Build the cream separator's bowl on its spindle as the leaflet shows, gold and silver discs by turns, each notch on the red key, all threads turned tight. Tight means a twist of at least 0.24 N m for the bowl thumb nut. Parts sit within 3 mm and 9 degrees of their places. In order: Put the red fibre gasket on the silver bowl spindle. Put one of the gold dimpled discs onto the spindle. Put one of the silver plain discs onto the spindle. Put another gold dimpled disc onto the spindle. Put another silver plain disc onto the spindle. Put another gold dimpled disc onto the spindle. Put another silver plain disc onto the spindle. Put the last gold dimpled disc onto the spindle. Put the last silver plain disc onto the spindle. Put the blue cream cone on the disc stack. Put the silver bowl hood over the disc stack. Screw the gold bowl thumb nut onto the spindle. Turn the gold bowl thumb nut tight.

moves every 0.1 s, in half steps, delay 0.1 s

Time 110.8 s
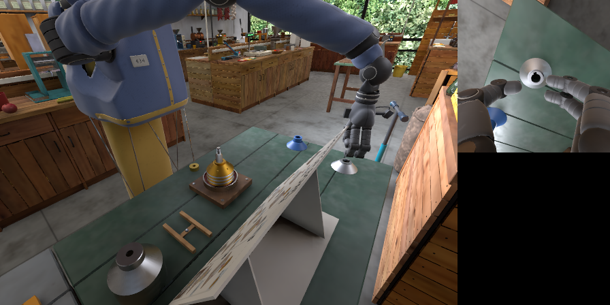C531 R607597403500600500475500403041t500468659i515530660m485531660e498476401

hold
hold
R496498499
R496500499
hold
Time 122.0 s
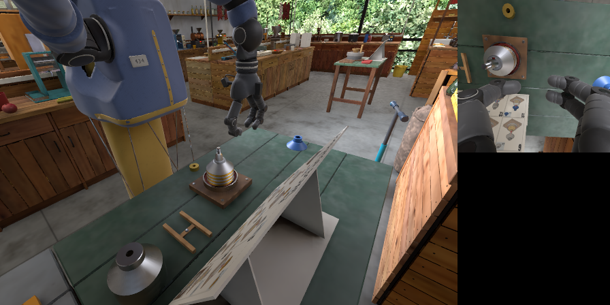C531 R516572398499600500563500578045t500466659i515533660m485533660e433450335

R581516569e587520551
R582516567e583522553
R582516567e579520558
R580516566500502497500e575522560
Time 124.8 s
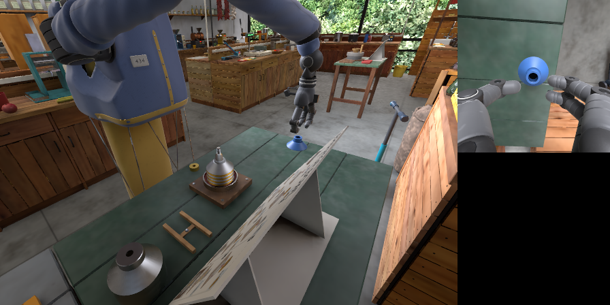C531 R575594444500600500564500577045t500466659i515533660m485533660e490471386

R496534502
R496544502
R499542502
R499532502e508520506
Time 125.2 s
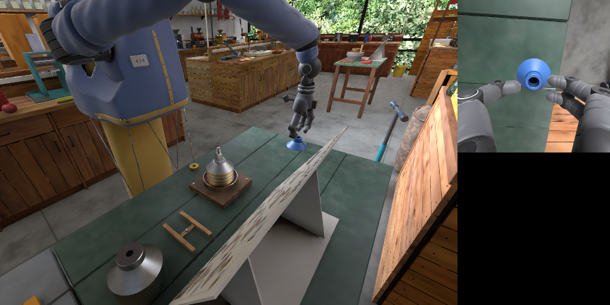C531 R574602444500600500564500577045t500466659i515533660m485533660e492476386

R498520503
R498510503
R499504502
hold
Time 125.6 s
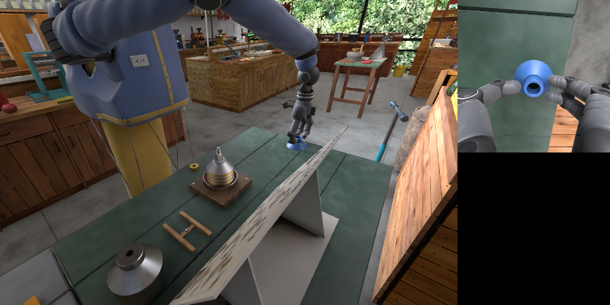C531 R574607444500600500564500577045t500466659i515533660m485533660e493478386

Rt500506500i500496500m500496500
R499498502t500513500i500488500m500488500
Rt500513500i500488500
Rt500510500i500488500m500488500
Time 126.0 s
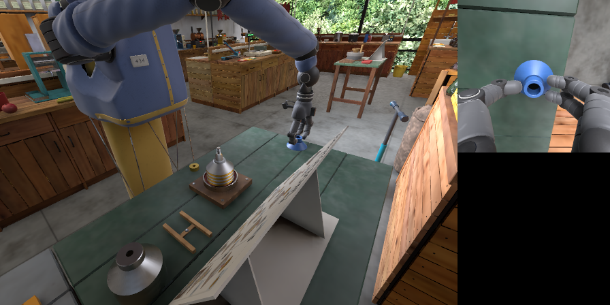C531 R574607444500600500564500577037t500471659i515530660m485530660e492479386

Rt500496500i500500499m500501500
Rt500497498i500500498m500500498
Rt500500497i500499498m500499498
Rt500503497i500497498m500497498
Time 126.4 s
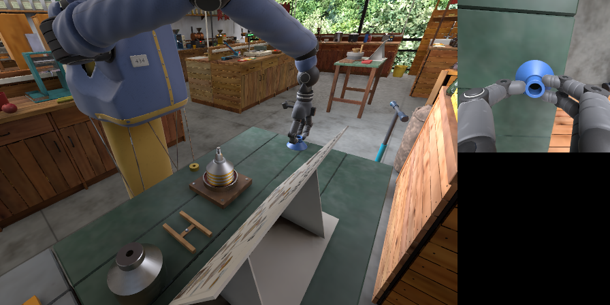C531 R574607444500600500564500577027t500474659i515523660m485524660e492479386

Rt500505498i500495499m500495499
Rt500505499i500495499
hold
Rm500496499
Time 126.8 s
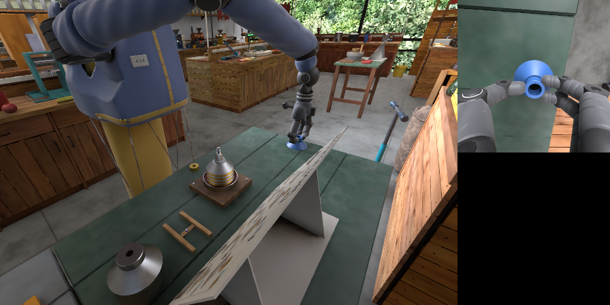C531 R574607444500600500564500577024t500476657i515522659m485522659e492479386

Rt500505499i500495499m500495499
R499496502i500495498
R499490502
R499478502
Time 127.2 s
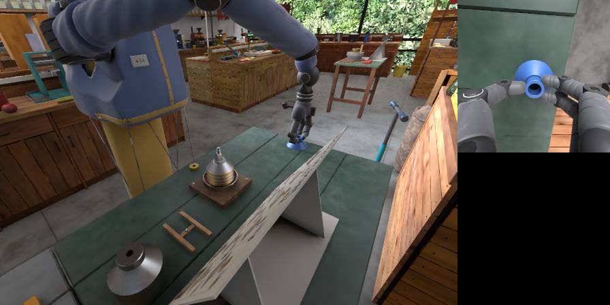C531 R574607444500600500564500577023t500476658i515521660m485522660e492478386

R492454497
R483434490
R465428474
R445432457e455450447
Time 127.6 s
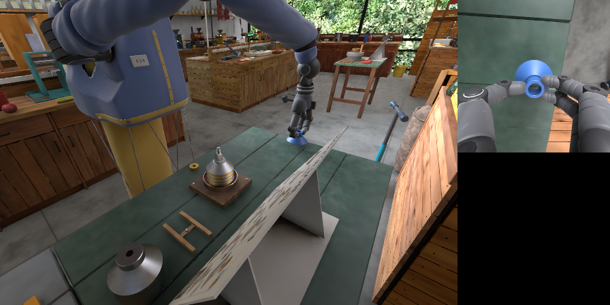C531 R573598443500600500564500577023t500476658i515521660m485522660e490473383

R431444445e444454434
R423456439e440466429
R422466438e437474427
R421468439e435476430
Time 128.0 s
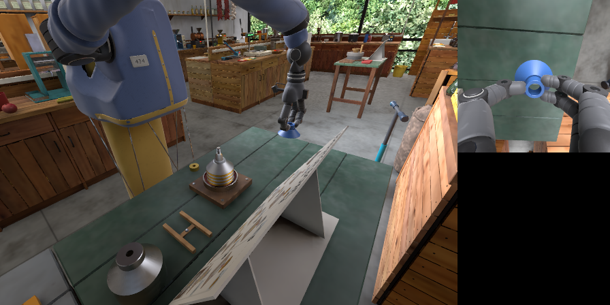C531 R559586432501600500564499577023t500476658i515521660m485522660e477462369

R421468439e432476433
R421468439e430478436
R421468439e426480438
R419468438e422480440
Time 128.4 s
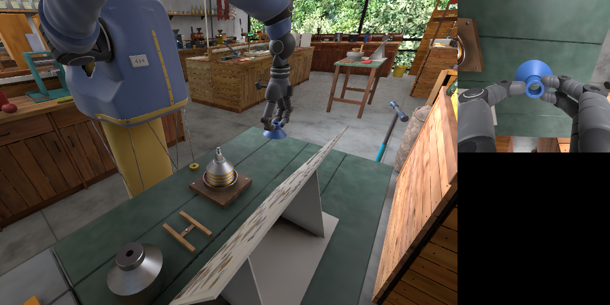C531 R541579418501600500563499577023t500476658i515521660m485522660e461456353

R417468437e418480442
R420468436e416482446
R421468439i500495498m500495498e413484449
R422466440e411486452
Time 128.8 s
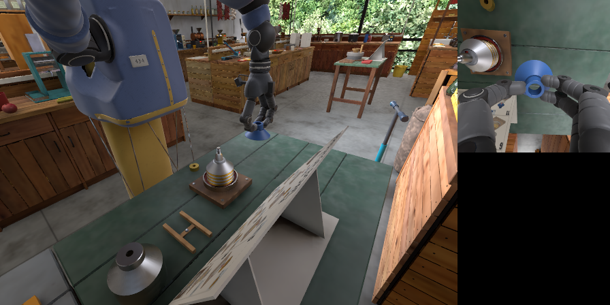C531 R523573403501600500563499577023t500476658i515521660m485522660e442451340

R421466439e407488454
R421470439e406490459
R424480442e411498462
R430492446e419504465
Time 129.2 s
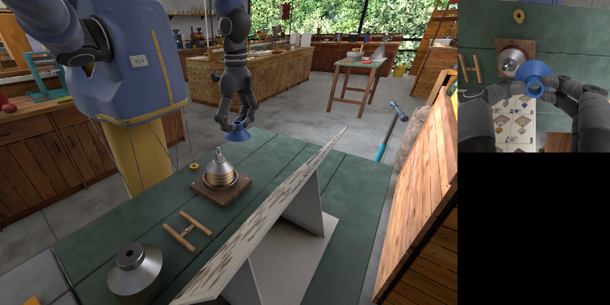C531 R505566389501600500563499577023t500476658i515521660m485522660e420447330

R450520461
R469544478
R486556492
R497548500
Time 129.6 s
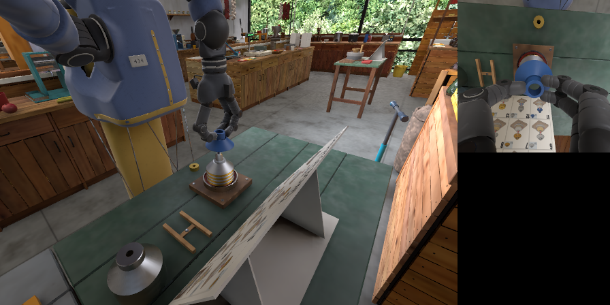C531 R494570380501600500563499577023t500476658i515521660m485521660e408451323

R500534503
R498522503
R498508503
hold
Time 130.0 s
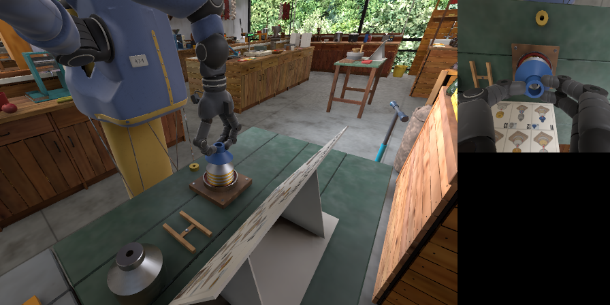C531 R493579380500600500564500577023t500476658i515521660m485521660e410456322

hold
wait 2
R502498504
hold
hold
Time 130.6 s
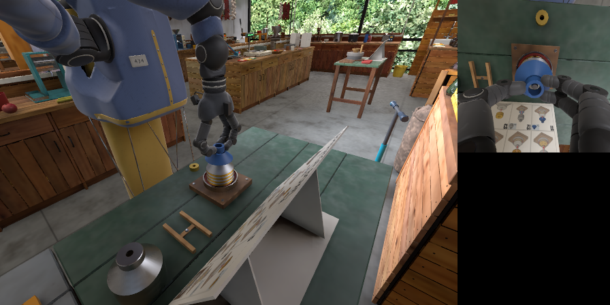C531 R494579380500600500564500577023t500476658i515521660m485521660e410456322

R499496504
hold
hold
R499500502m500494497
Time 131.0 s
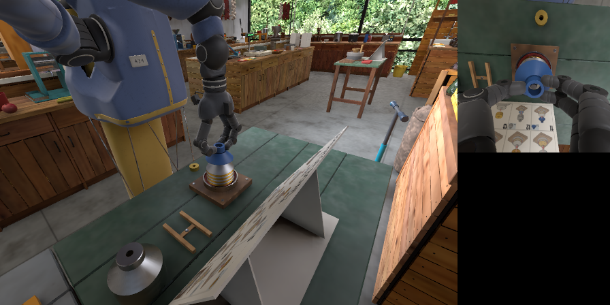C531 R494579380500600500564500577023t500476658i515521660m485521660e411456322

R498504503e498502499
R498506503
R498506503
R499506502
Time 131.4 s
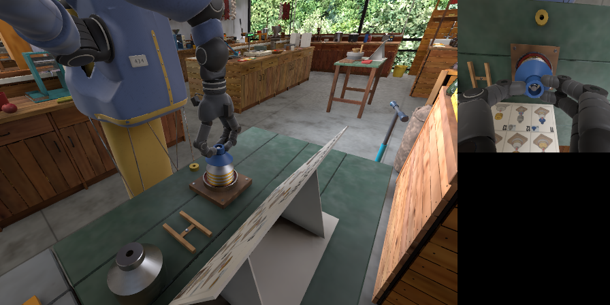C531 R493581380500600500563500577023t500476658i515521660m485521660e411456322

R500508503
R500508503
R499506504
R498506503
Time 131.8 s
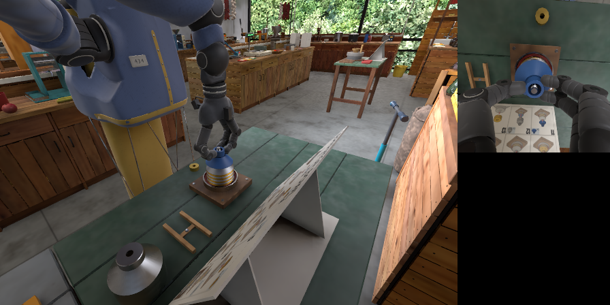C531 R493583380500600500564500577023t500476658i515521660m485521660e412458322

R499506502
R500508503
R500508503
R500506503
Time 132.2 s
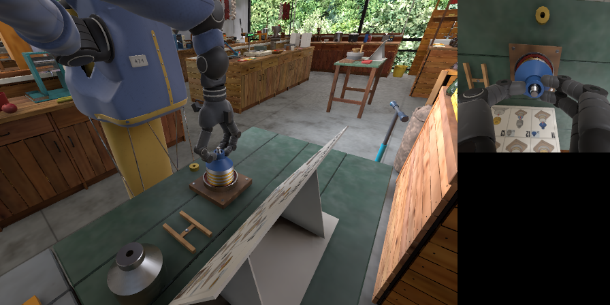C531 R493585380500600500564500577023t500476658i515521660m485521660e412459321

R500506503t500503499i500496498m500496498
Rt500501500i500499500m500498500
Rt500499500i500501500m500501500
Rt500498500i500502500m500502500
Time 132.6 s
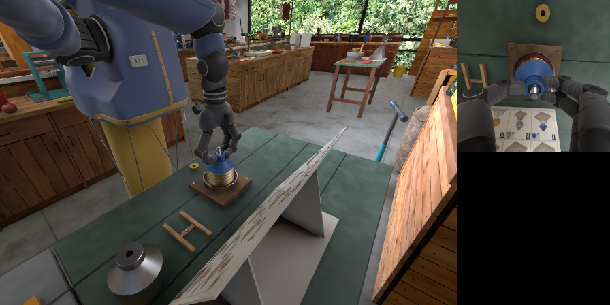C531 R493586380500600500564500577024t500475658i515521660m485522660e413460321

Rt500497500i500504500m500504500
Rt500496500i500505500m500505500
Rt500492500i500510500m500509500
Rt500494500i500508500
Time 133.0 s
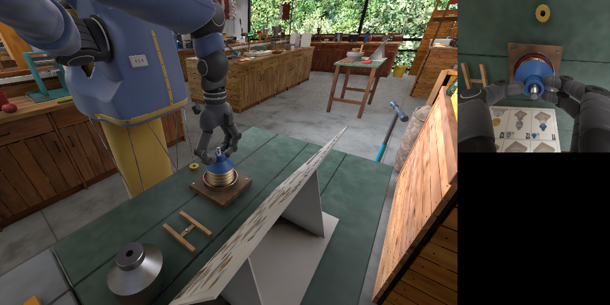C531 R493586380500600500564500577032t500472658i515525660m485526660e413460321

hold
Ri500502500
hold
hold
R499484504
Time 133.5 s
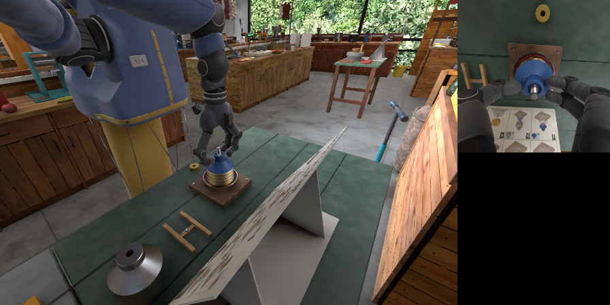C531 R493586380500600500564500577044t500466658i515532660m485532660e413460321

R498466503
R499442502e481468506
R498428496t500497501i500503501m500503501e474458508
R487432478t500494508i500512514m500512514e457468501
